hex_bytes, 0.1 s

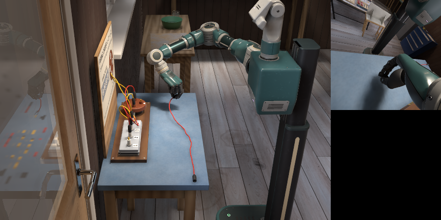R 48 928 1793, 3 100 4, 84 -1 -55, 10, tips 15 33 125, 23 57 126, 6 58 125, -10 41 57, -22 41 52. Base. Camera 1001, 0 49 87, 100 0 0

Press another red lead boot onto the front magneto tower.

7637D47B37F07D5970FFF8008008008008008008008008007FC8107F97FA8117F1800800800
